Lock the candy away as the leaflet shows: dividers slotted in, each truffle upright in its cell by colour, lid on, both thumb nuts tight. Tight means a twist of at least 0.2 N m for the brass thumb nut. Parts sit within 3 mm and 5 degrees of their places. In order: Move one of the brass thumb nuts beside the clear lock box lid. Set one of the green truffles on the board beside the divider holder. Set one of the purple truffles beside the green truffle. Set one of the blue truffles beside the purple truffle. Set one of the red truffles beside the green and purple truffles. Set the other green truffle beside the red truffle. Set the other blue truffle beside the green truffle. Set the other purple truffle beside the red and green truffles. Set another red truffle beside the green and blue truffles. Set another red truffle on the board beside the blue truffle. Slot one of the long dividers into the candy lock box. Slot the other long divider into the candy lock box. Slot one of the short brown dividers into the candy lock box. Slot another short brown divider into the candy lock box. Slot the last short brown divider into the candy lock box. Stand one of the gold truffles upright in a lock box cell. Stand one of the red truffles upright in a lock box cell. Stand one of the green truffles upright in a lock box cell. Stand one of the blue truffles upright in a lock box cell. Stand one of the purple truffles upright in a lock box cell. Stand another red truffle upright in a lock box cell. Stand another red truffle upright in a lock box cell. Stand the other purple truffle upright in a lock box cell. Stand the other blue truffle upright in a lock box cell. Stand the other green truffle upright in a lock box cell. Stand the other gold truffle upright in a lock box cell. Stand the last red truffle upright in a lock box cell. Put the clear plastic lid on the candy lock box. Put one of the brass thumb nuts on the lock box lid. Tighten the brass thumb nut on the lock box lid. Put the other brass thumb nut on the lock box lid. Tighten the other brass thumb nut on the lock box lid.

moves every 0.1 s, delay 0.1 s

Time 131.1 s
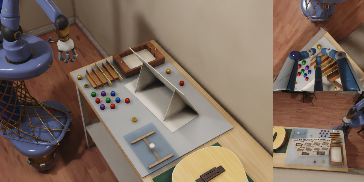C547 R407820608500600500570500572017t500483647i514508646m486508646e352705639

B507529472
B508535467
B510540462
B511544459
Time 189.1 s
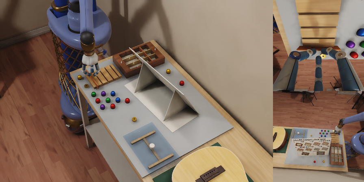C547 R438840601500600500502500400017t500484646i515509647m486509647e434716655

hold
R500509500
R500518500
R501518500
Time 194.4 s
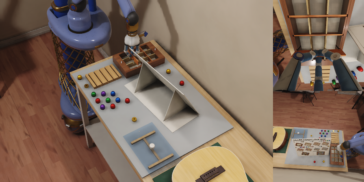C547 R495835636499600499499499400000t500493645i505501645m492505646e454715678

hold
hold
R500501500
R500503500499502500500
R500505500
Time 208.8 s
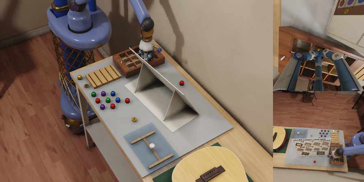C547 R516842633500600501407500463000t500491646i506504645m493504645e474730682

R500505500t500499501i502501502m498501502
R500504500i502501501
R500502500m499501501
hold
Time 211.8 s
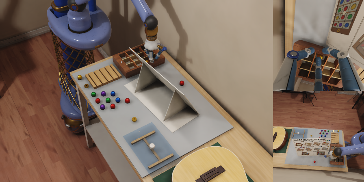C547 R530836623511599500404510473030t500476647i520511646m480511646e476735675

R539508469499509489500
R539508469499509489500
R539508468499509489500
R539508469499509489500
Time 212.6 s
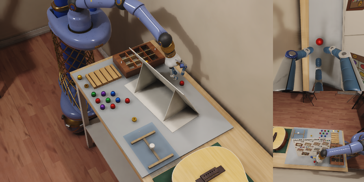C547 R562843599535593492406535497033t500475647i521512646m479512647e483761658

R508501493499502497500
hold
hold
hold
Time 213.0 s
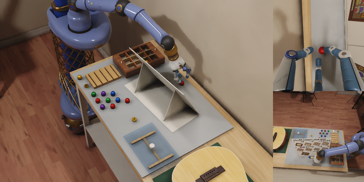C547 R566844595539592491408539500033t500475647i521512646m479512647e484767655

hold
R499507500
R498514500
R498515499
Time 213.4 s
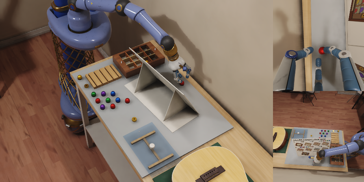C547 R566845595539591491408540500033t500475647i521512646m479512647e484767655

R499510499
R499505500
hold
hold
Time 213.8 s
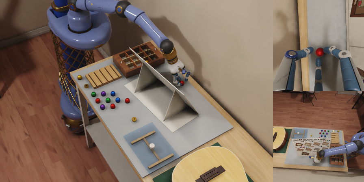C547 R566850595539591491408540500033t500475647i521512646m479512647e484769654

hold
hold
R500505500
R501509500
R501506500
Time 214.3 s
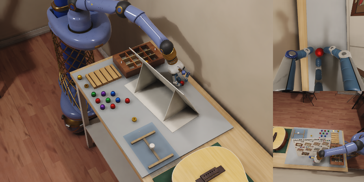C547 R566852595539591491408540500033t500475647i521512646m479512647e484771654

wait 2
R500500500
Rt500503500i498499500m502499500
Rt500506500i496498500m504497500
hold
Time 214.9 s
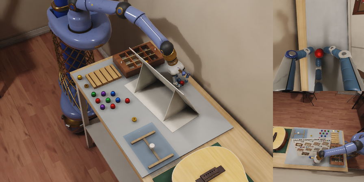C547 R566853595539591490408540500033t500476647i521512646m479512647e484771654

Rt500506500i496498500m504497500
Rt500506500i496498500m505498500
Rt500501500i499500500m501500500
Rt500504498i495497498m506497497
Rt500508496i490494495m510494494
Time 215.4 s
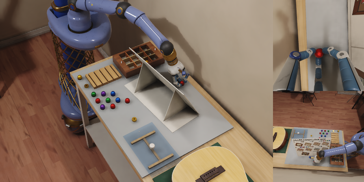C547 R566852595540591490408540500023t500482648i518511647m483510647e484771654

Rt500510495i488492493m513492493
Rm512493494
Ri488494494
hold
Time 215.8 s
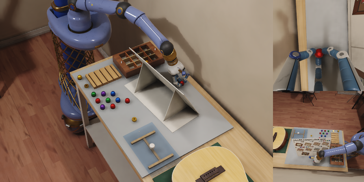C547 R566853595539591490408540500020t500483647i517509646m484509646e484771654

hold
R499487501500501499500
R498476502501503499500
R497480504503509498500
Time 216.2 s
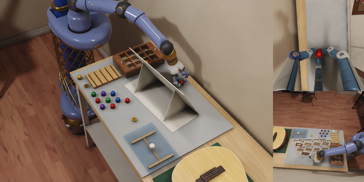C547 R566849595540591490409541501020t500483646i516510646m484509646e484766655

R496491504504515497500
R495495505505517497500
R493494507505517497500
R491495508505518497500
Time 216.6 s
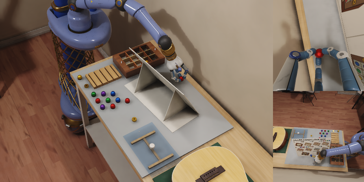C547 R564845597542590488412543521020t500483646i516510646m484509646e484760659

R491495510505518497500e502483520
R490495511505518497500
R489495512505518497500
R487495513505517497500
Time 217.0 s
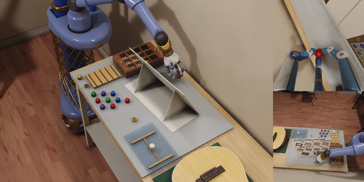C547 R560842601542589483424545547020t500483646i516510646m484509646e484752667

R486495515504517497500
R487496515505518497500
R488496514505518497500
R489497511505518498500
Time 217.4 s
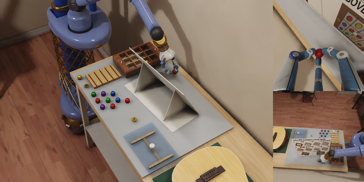C547 R553840607542588477445544571020t500483646i516510646m484509646e482742677

R490497511505518498500
R490497510505517497500
R490499510505517497500e507504528
R490501509505516498500e519523544
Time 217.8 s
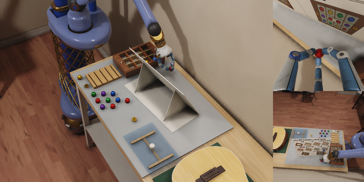C547 R549839611539588473466541584020t500483646i516510646m484509646e482740682

R493500508504512499500e527546555
R498497505501507499500e523548545
R503496503e511527522
Re503508505
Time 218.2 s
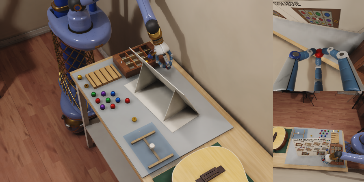C547 R546838615537588470484538591020t500483646i516510646m484509646e491756703

hold
hold
R500501500499495500500
R500501500498490501500
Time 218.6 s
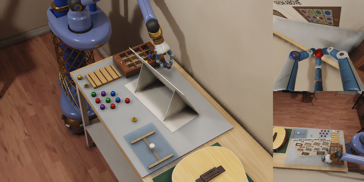C547 R546838615537588470484538591020t500483646i516510646m484509646e491757703

R500502500497487502500
R501502501496486502500i489493495m511494495e500499496
R501502501496486501500
R500503501497485502500
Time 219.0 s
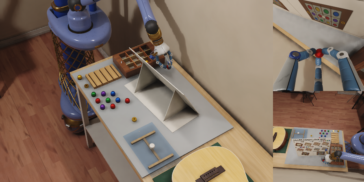C547 R547839615540588473466541585020t500483646i516510646m484509646e491756702

R500503500497485502500e500500494
R501502500496485502500
R501502501496485502500
R500502501496485502500
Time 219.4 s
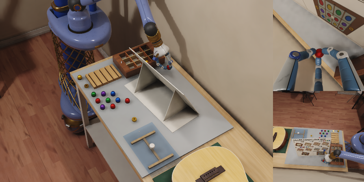C547 R547840615542588478447544572020t500483646i516510646m484509646e491755699

R500503501496486502500
R501503501497486502500e501503495
R501502500497485502500
R501502500496485501500
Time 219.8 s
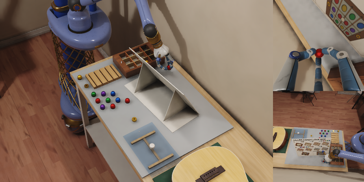C547 R548842616544588483429546554020t500483646i516510646m484509646e491756696

R500502501496485501500
R500502501496485502500
R501502500497485502500e502506495
R501503500497486502500
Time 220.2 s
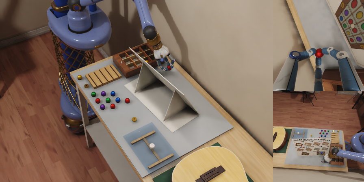C547 R548843616545589488418546533020t500483646i516510646m484509646e492757693

R501503501496486502500
R500502501496485502500
R500502500496485502500
R501503500496485502500
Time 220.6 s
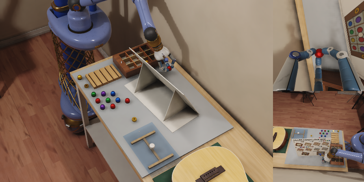C547 R548844617544590493411545511020t500483646i516510646m484509646e492758690

R501503500497485502500
R501503500497486502500
R500506500497488502500
R501509502497490501500
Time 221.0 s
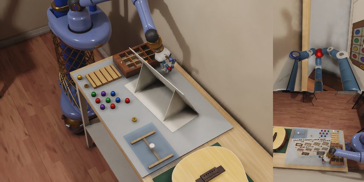C547 R549846617542591498410542491020t500483646i516510646m484509646e492759688

R501513501498494500500e503510499
R500515500
R500511500
hold
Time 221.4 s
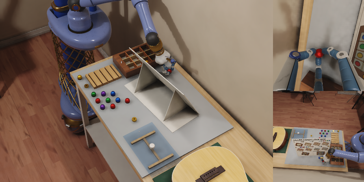C547 R549852617541591499411540481020t500483646i516510646m484509646e493763687

hold
hold
Rt500504498i494496497m506497498
R500499500t500499500i499500500m501500500
Ri501500500m499500500
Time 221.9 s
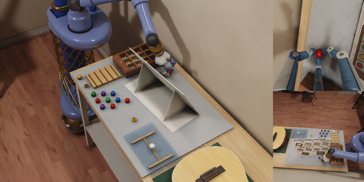C547 R549852617542591499411541481021t500483647i517510646m483509646e493763687

Rt500499500i501501500m499501500
Rt500498500i502501500m498501500
Rt500497500i502501500m498501500
Rt500493500i505503500m495503500
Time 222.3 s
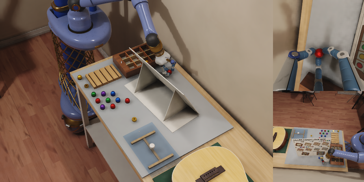C547 R549852617542591499411541481026t500481647i519511647m481510647e493763687

Ri504502500m496502500
hold
Rm499501500
hold
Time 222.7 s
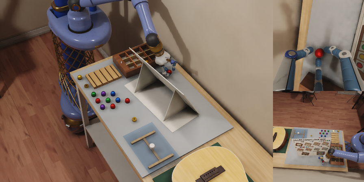C547 R549852617542591499411541481036t500474647i523513647m477513647e493763687

R500499500
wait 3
R500499500500498504500
R500498500500497508500
R501498500499496512500
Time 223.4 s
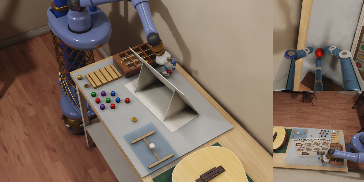C547 R549852617536593500409535479036t500474647i523513647m477513647e493764686

R502497500499494514500
R502497500499493515500
R502497499499494515500
R502497499499495513500
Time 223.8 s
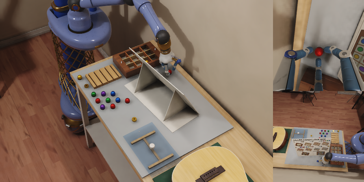C547 R549850617515599501406514469036t500474647i523513647m477513647e494770681

R501497500499495511500
R500498500499496509500
R500500500500498506500
R501499500500499502500
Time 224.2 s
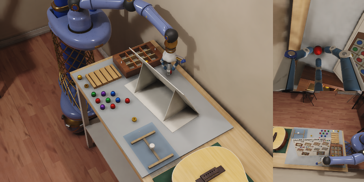C547 R549850617501600500407501464036t500474647i523513647m477513647e494775676

hold
hold
hold
hold
R501504500t500503499i497498499m503498499
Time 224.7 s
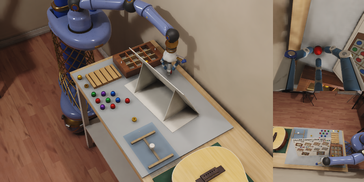C547 R550850617501600500407501464036t500474647i523513647m477513647e494775676

R502507500t500506498i493496497m508496497
R502505500t500502499i498499499m503499499
Rt500499501i501501501m499501501
R500500500i503502502
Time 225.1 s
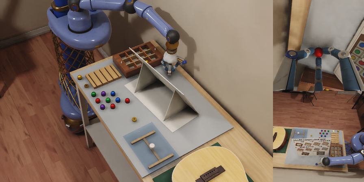C547 R550852617501600500407500464029t500477646i519511645m482511646e494777675

Rm497501501
Rt500502500i499499500m502499500
Rt500506500i496497500m504497500
hold
Rt500505500i496498500m504497500
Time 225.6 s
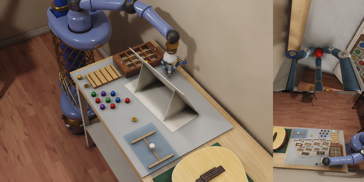C547 R550852617501600500407501464027t500479647i519511647m482511647e494777675

Rt500505500i495498500m505497500
Rt500501500i495498500m501500500
Rt500503498i497498498m503498498
Rt500506497i493496496m508495496
Rt500508496i492495495m510494495
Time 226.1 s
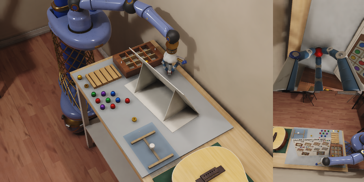C547 R550852617501600500407501464022t500482647i516509647m483509647e494777675

hold
hold
R500500500500501501500
Re497492493
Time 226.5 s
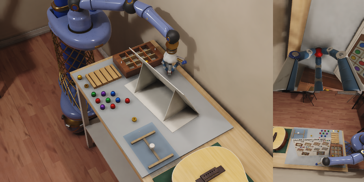C547 R550852617500600500407500464020t500483646i516509646m484509647e494777675

Re495483489
Re494483490
Re494486490
Re493487488
